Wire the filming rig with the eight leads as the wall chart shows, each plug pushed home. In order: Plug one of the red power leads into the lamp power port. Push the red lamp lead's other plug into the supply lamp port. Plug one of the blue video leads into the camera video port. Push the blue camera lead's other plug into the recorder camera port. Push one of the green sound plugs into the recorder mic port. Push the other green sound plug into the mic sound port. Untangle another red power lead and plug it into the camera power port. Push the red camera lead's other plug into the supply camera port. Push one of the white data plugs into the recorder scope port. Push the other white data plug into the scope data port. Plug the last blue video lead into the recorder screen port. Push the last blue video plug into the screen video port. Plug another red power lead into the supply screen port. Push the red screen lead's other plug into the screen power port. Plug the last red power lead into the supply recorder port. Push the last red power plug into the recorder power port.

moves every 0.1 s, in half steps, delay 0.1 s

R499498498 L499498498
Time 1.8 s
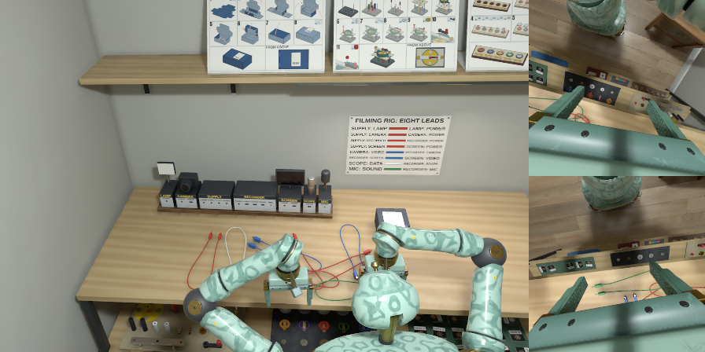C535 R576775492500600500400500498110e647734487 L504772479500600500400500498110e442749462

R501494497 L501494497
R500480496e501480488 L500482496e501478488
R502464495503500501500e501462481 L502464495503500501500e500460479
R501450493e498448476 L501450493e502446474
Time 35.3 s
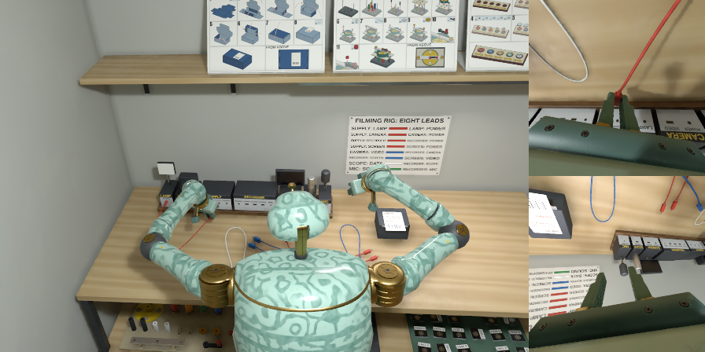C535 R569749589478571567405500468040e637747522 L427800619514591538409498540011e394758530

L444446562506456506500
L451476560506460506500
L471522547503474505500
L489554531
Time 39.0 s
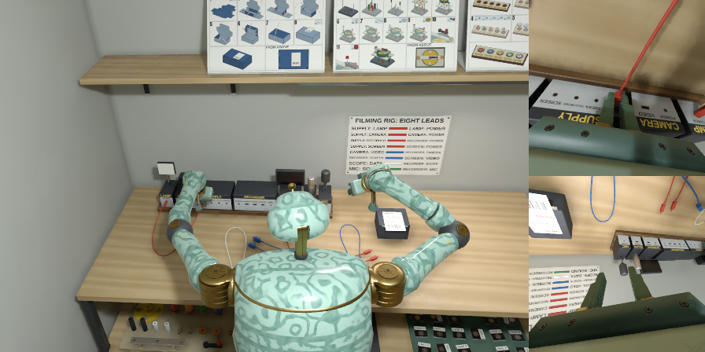C535 R569749589478571567405500468040e637747522 L416802642499590543401493512011e414757547

hold
L499500503
L501500497
L500500496
hold
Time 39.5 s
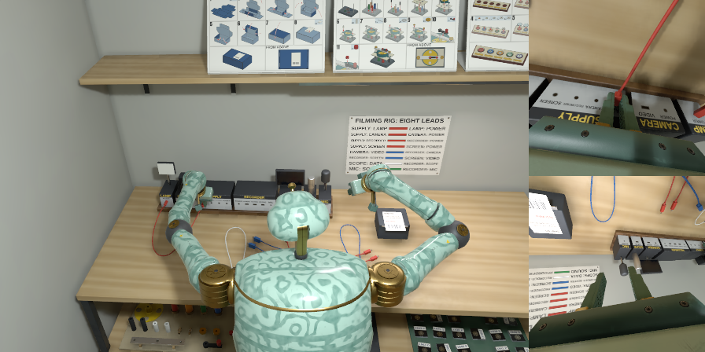C535 R569749589478571567405500468040e637747522 L416802642498590543401493511011e413757546

hold
hold
L500498500
hold
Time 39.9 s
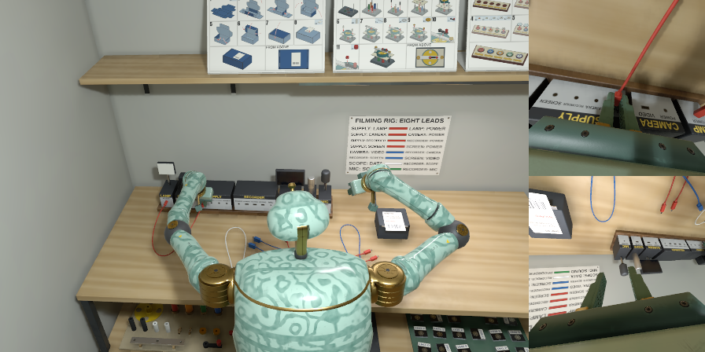C535 R569749589478571567405500468040e637747522 L416802642498590544401493511011e412757546

L500498500
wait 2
L500500500500500500510
L500500500500500500507
hold
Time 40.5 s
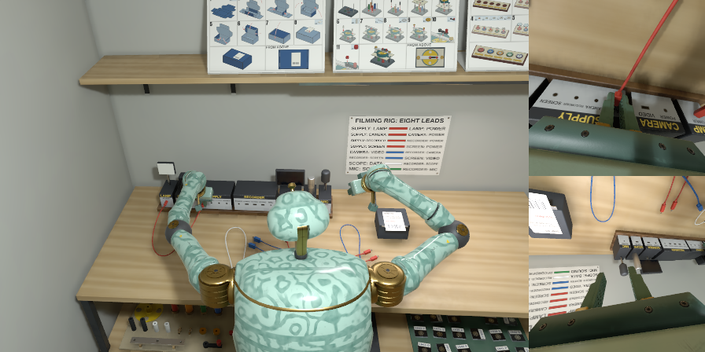C535 R569749589478571567405500468040e637747522 L416802642499590543401493511021e413757546

hold
R497506504496500497490 L500492496
R491522514488500495500 L499480489
R482548535476500490500 L499462482
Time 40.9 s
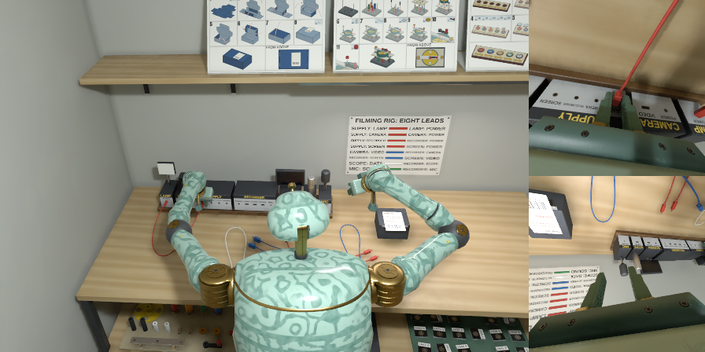C535 R569750590478571567405500468040e636747523 L416802642499590543401493511018e413757546

R473578555462500484500 L503442471
R468592563453500480500 L513434461
R469586560456500481500 L530438454
R474564545466500484500 L540452456
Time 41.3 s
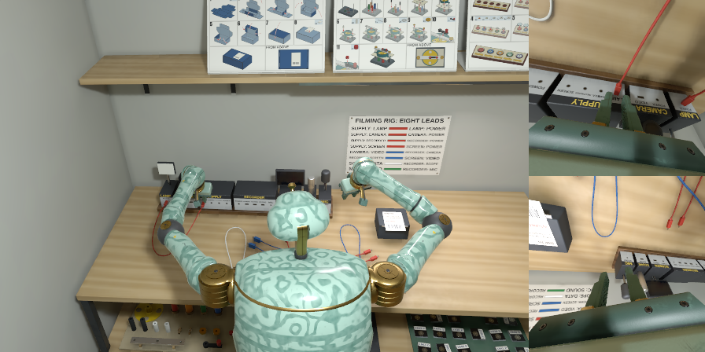C535 R564765600486588546405502468030e625747535 L417792636498590544401493511018e406753542

R486540528478500489500 L535468468
R493520513488500495500 L524484481
L510492490
hold
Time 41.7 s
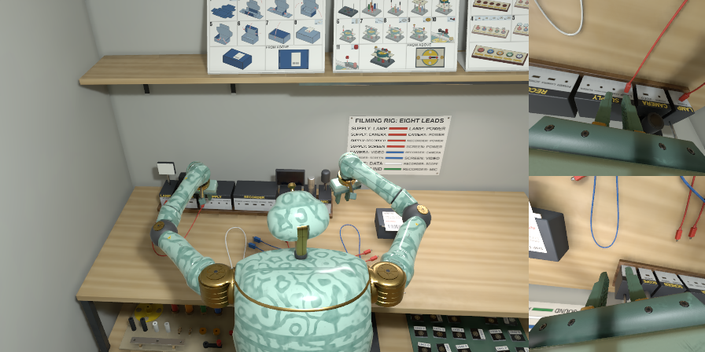C535 R560775607494596529406504467030e613746543 L424785630498590544401493511018e402751539

hold
hold
B499499503
B498497512
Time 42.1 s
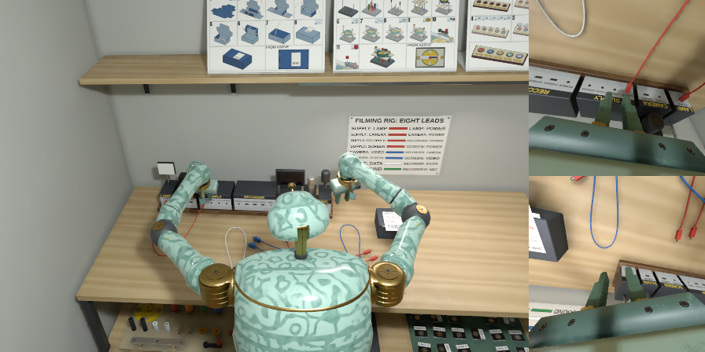C535 R560775607494596529406504467030e613746544 L424785629498590544401493511018e402751539

R499498498 B496494525
B495490537
B493486549
B491484560
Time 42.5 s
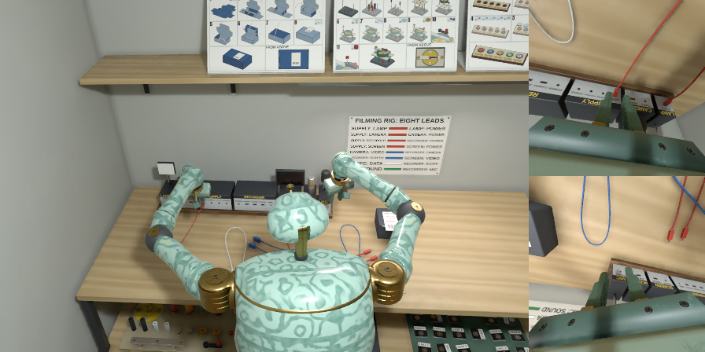C535 R552775609492596528408504461030e609746549 L415785621496590543400493505018e399751530

B490482568
B490480573
B489479578
B489479578
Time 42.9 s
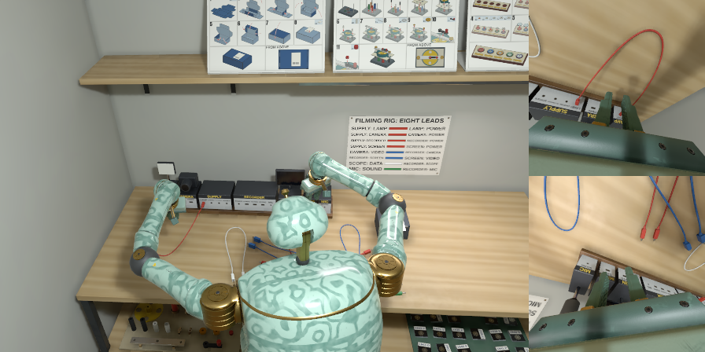C535 R528775609487596526417504444030e595746561 L390785595487590542401493485018e393751502

B489479577
B489480573
B490482566
B491484559
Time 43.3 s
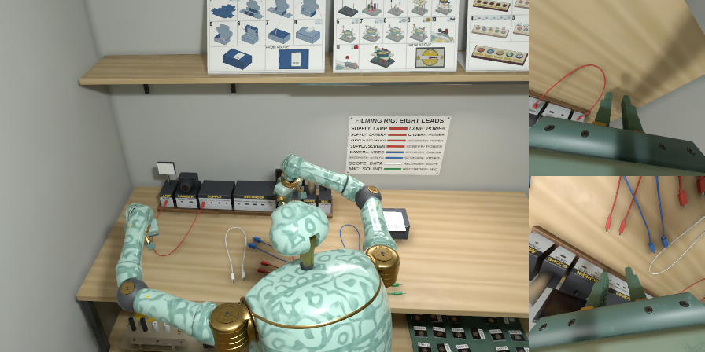C535 R500775604481596522432504427030e577746572 L370785560479590538407493464018e393751470

B493486549
B495490538
B496494525
L500500500 B498497511
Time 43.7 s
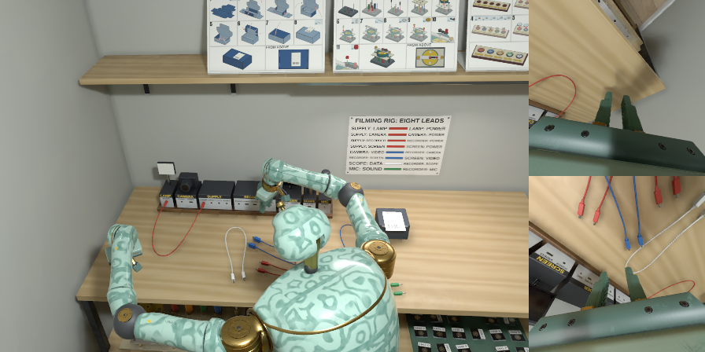C535 R483775598478596519443504418030e563746578 L361784535473590534413493451018e396751449

hold
hold
hold
hold
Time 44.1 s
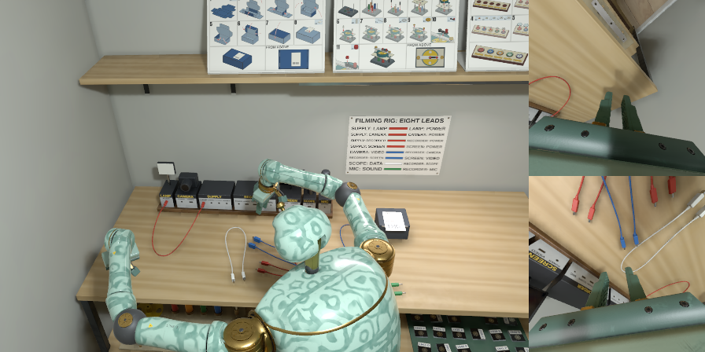C535 R481775597478596519445504417030e562746578 L360785532472590534414493449018e397751446

hold
hold
R491516500498500496500
R479534500494498489500
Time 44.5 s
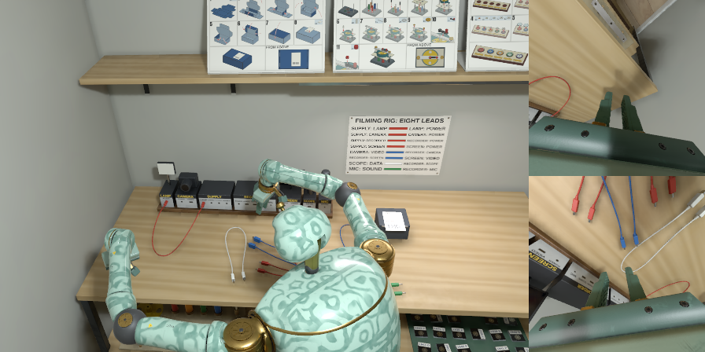C535 R481775597478596519445504417030e562746578 L360785532472590534414493449018e397751446

R464550501486494478500
R454558504477492469500
R454566502476492468500
R468582499484494475500
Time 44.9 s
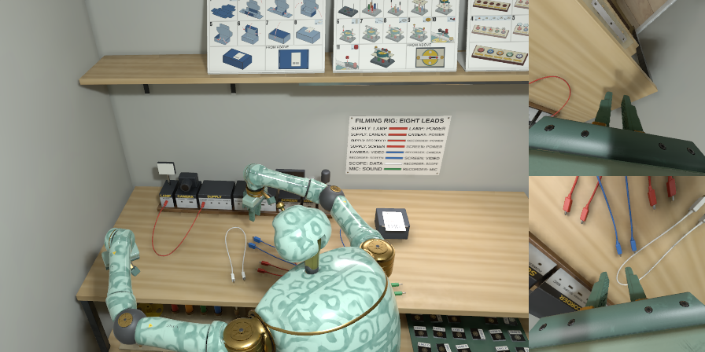C535 R473787598494600505449502414030e547748575 L360785532472590534414493449018e397751446

R486588499492498486500
R498570501
R503542501
R502516499
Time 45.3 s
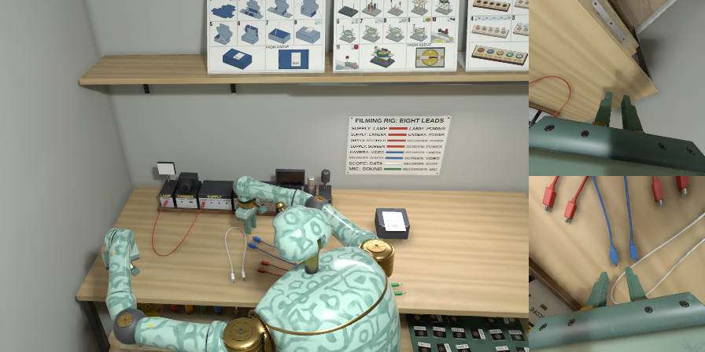C535 R470803598504600499451501413030e534754569 L360785532472590534414493449018e397751446

hold
hold
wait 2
R502508499
R504520498
